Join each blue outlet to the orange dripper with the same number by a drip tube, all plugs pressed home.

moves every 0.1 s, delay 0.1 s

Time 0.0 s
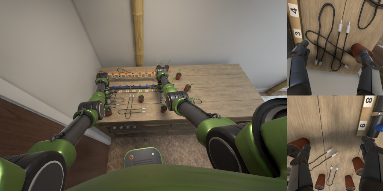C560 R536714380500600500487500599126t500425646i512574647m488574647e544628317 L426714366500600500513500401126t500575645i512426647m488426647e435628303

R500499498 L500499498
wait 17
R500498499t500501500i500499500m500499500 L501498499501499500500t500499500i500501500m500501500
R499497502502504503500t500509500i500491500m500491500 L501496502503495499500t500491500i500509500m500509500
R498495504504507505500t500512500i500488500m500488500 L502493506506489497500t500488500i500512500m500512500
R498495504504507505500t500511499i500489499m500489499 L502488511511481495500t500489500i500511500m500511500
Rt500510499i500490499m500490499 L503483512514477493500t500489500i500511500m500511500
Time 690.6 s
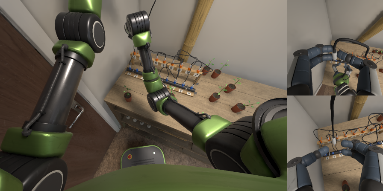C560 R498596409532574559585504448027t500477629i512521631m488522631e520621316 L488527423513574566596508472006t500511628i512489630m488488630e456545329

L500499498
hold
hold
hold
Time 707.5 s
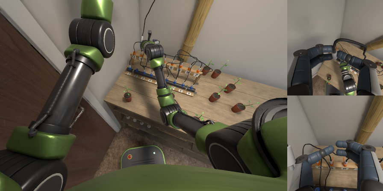C560 R516616428532535588595494469003t500489630i512510631m488509631e537639302 L485527421489576564599509506005t500511628i512489630m488488631e462549329

hold
hold
hold
hold
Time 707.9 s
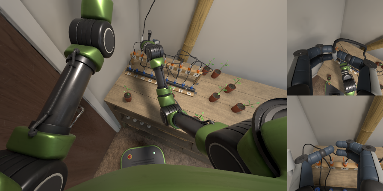C560 R516616428532535588595494469003t500489630i512510631m488509631e537639302 L485527421489576564599509506005t500511628i512489630m488488631e462549329

hold
hold
hold
hold
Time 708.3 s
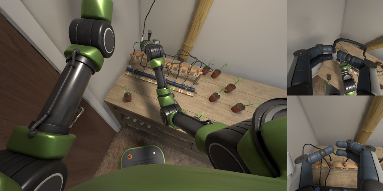C560 R516616428532535588595494469003t500489630i512510631m488509631e537639302 L486527421489576564599509506005t500511628i512489630m488488631e462549329

hold
hold
hold
R500499497m500501500
R500496490t500491499i500508499m500509500
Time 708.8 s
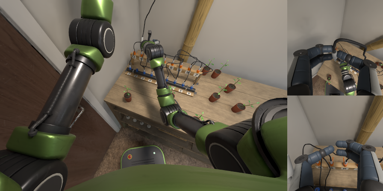C560 R516616428532535588595494469003t500489630i512510631m488509631e537639302 L486527421489576564599509506005t500511628i512489630m488488631e462549329

R499492480501501500500t500488500i500511500m500512500
R496486470501502501500i500510500
R492482463502502501500t500495500
R486478459502503502500
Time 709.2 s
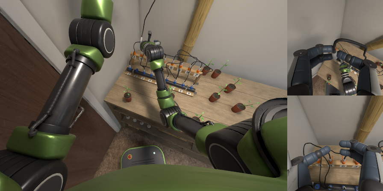C560 R515614423532534588594494468023t500479630i512519631m488519631e537641299 L485527421489576564599509506005t500511628i512489630m488488631e462549329

R480476457502503502500
R472474460502503502500
R466475466502503501500
R461478477502503501500
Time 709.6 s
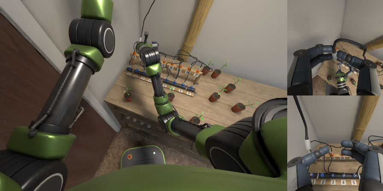C560 R509606409534533588594497465026t500478630i512521631m488521631e533643293 L486527421489576564599509506005t500511628i512489630m488488631e462549329

R461483488502503501500
R466489499502502501500
R474495506502501501500
R485498507
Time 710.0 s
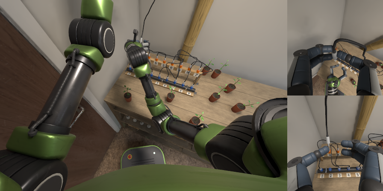C560 R496600404537531588592499461026t500478630i512521631m488521631e526640294 L485527421489576564599509506005t500511628i512489630m488488631e463549329

hold
R499499500
Lt500493496i500505499
hold
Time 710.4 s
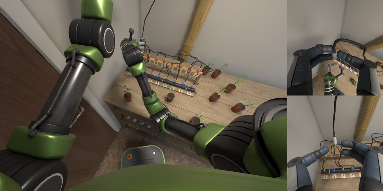C560 R492600406537531588592500461026t500478630i512521631m488521631e524639295 L485527421489576564599509506005t500511628i512489630m488488631e463549329

hold
hold
hold
hold
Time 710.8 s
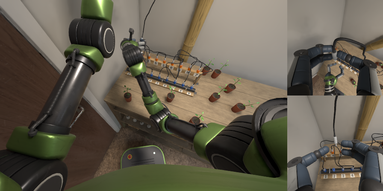C560 R492599406537531588592500461026t500478630i512521631m488521631e524639295 L486527421489576564599509506005t500511628i512489631m488488631e463549329

hold
hold
R501497502495499502500
R503496505490498504500 Li500505497
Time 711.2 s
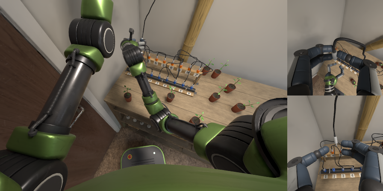C560 R492599406537531588592500461026t500478630i512521631m488521631e524639295 L485527421489576564599509506005t500511628i512489631m488488631e463549329

R506495510485497506500
R508496512481496507500
R509496513479495507500
R509497513478494508500
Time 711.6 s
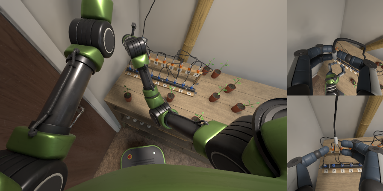C560 R494599409532546583593500464026t500478630i512521631m488521631e523634303 L486527421489576564599509506005t500511628i512489631m488488631e463549329

R509499513478494508500
R509500512479495508500
R507501511481495507500
R505503509484496506500
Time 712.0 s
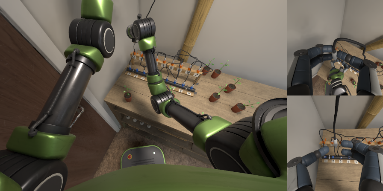C560 R496599413521569569596500470027t500478630i512521631m488521631e525624315 L486527421489576564599509506005t500511628i512489631m488488631e463549329

R503503506488497505500
R502503503492498503500
R501501500496499502500
hold
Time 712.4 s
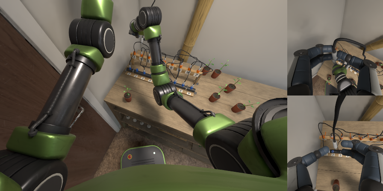C560 R498601416514581558597502474027t500478630i512521631m488521631e527618322 L486527421489576564599509506005t500511628i512489631m488488631e463549329

hold
hold
R500506504499500499500
R500513509
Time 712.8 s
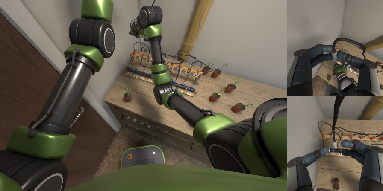C560 R498601416513582556597502474027t500478630i512521631m488521631e528617322 L486527421489576564599509506005t500511628i512489631m488488631e463549329

R501516511
R502514509
hold
R501503501
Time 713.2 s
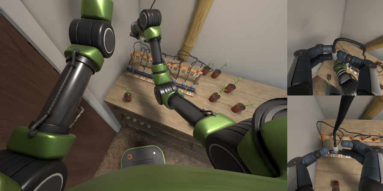C560 R498607420514582555597501474027t500478630i512521631m488521631e528618322 L486527421489576564599509506005t500511628i512489631m488488631e463549329

hold
hold
R500500499t500505500i500495500m500495500 Li500506496m500505497
R501500500
Rt500505500i500495500m500495500
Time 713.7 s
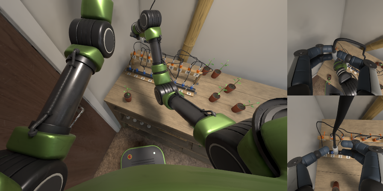C560 R498607420514582556597501474025t500479630i512521631m488520631e529618322 L486527421489576564599509506005t500511628i512489631m488488631e463549329

Rt500505500i500495500m500495500
Rt500505500i500495500m500495500
Rt500505500i500495500m500495500
Rt500501499i500499499m500499499
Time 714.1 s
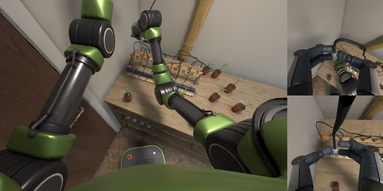C560 R499607421514582556597501474012t500485630i512514631m488514631e529618322 L486527421489576564599509506005t500511628i512489630m488488631e463549329

Rt500503498i500498499m500498499
Rt500505496i500497497m500496497
Rt500506497i500496498
Ri500496498m500494497
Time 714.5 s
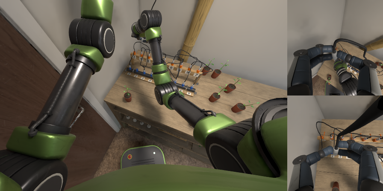C560 R499607421514582556597501474007t500488628i512511630m488513630e529618322 L486527421489576564599509506005t500511628i512489630m488488631e463549329

hold
Rt500502500i500499500m500496499
hold
R500499499501500500500
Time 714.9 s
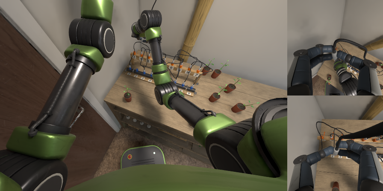C560 R499607421514582556597501474005t500489628i512510629m488512630e529618322 L486527421489576564599509506005t500511628i512489630m488488631e463549329

R501500500507500498500i500498500m500495498
R502501501513500496500
R502502502517500495500
R502500502519500495500
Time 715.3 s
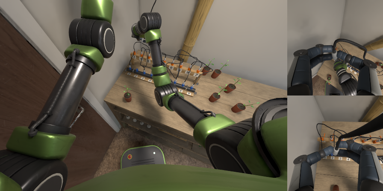C560 R499607421515578561597501474005t500489629i512510630m488512631e529620320 L486527421489576564599509506005t500511628i512489630m488488631e463549329

R502500502519499495500
R503500502519500495500
R503501502519500495500t500503498i500497498
R503501502519500495500
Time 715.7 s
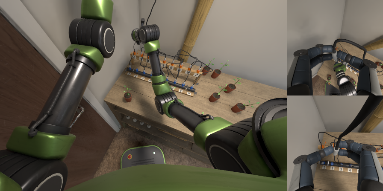C560 R500607423519561577597501475005t500489629i512510630m488512631e530628313 L486527421489576564599509506005t500511628i512489630m488488631e463549329

R503501502519500495500
R503501502519500495500
R503501502519500494500
R502500501518500495500
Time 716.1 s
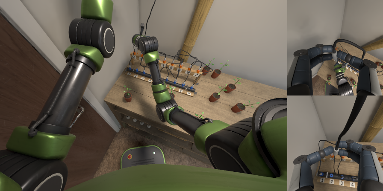C560 R501608425522541588597501475005t500489628i512510630m488512631e531635305 L486527421489576564599509506005t500511628i512489630m488488631e463549329

R501500500512500497500
hold
R500499499
hold
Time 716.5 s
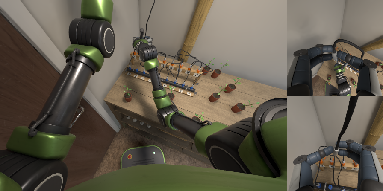C560 R502608425524525594597500475005t500489628i512510630m488512631e533639300 L486527421489576564599509506005t500511628i512489630m488488631e462549329

hold
Rt500502500i500498499m500496498
Rt500501500i500499500m500499500
Rt500499500i500501500m500501500
Rt500498499i500503500m500502500
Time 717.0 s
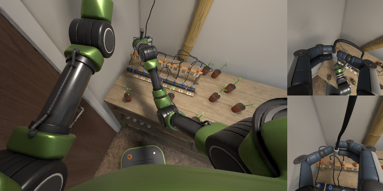C560 R502608425524525594597500475005t500488629i512510630m488512631e533639300 L486527421489576564599509506005t500511628i512489630m488488631e463549329

Rt500497500i500504500m500503500
Rt500495500i500506500m500505500
Rt500491500i500509500m500508499
Rt500493500
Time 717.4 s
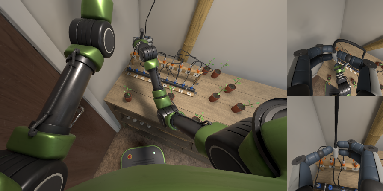C560 R502608425524525594597500475012t500485629i512514630m488515631e533639300 L486527421489576564599509506005t500511628i512489630m488488631e463549329

Rm500504500 Lt500494497i500504498m500505498
Rt500498501 Lt500495497m500504498
hold
hold
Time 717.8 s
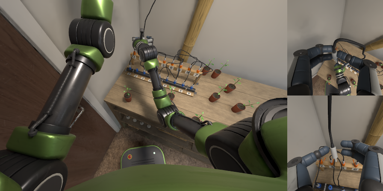C560 R502608425524525594597500475026t500478629i512521630m488521630e533639300 L486527421489576564599509506006t500511628i512489631m488488631e463549329

hold
hold
hold
hold
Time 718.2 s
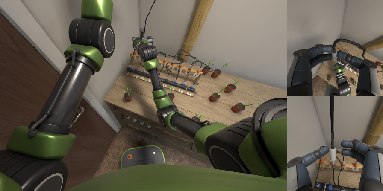C560 R502608425524525594597500475027t500478630i512521630m488522631e533639300 L486527421489576564599509506006t500511628i512489631m488488631e463549329

hold
hold
hold
hold
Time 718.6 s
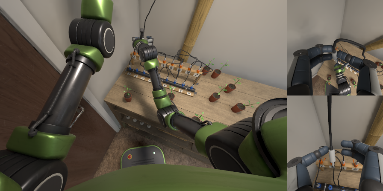C560 R502608425524525594597500475027t500478630i512521630m488522631e533639300 L486527421489576564599509506006t500511628i512489631m488488631e463549329

hold
hold
hold
hold
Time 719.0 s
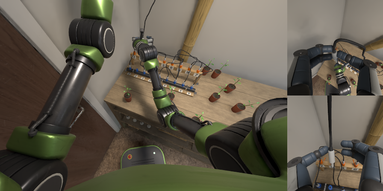C560 R502608425524525594597500475027t500478630i512521630m488522631e533639300 L486527421489576564599509506006t500511628i512489631m488488631e463549329

hold
R498499497496502500500
R497499496490505501500
R495499495486508501500
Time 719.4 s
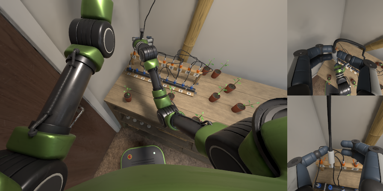C560 R502608425524526593597500475027t500478630i512521630m488522631e533639300 L486527421489576564599509506006t500511628i512489631m488488631e462549329

R495499495483510502500
R496498494482510502500
R497497494482511502500
R499497494482511502500
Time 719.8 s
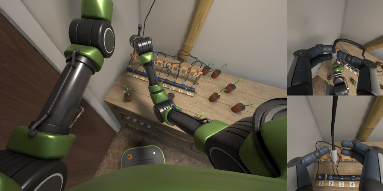C560 R501608424533544584594496465027t500478630i512521630m488522631e528633306 L486527421489576564599509506006t500511628i512489631m488488631e463549329

R498496494482510502500
R498495495481510502500
R498495495482510502500
R498495496483510502500
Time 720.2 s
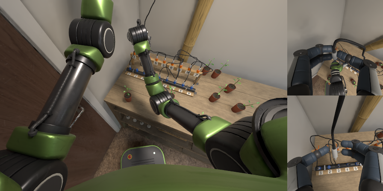C560 R500608422541561567589490455027t500478630i512521630m488522631e522624314 L486527421489576564599509506006t500511628i512489631m488488631e463549329

R499496496485509502500
hold
R500497498495503501500
hold
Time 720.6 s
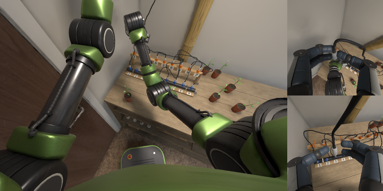C560 R500607420546573550584483448027t500478630i512521630m488522631e519615321 L486527421489576564599509506006t500511628i512489631m488488631e463549329

hold
hold
hold
R499500499t500504500i500496500m500496500
R499501499t500505500m500495500
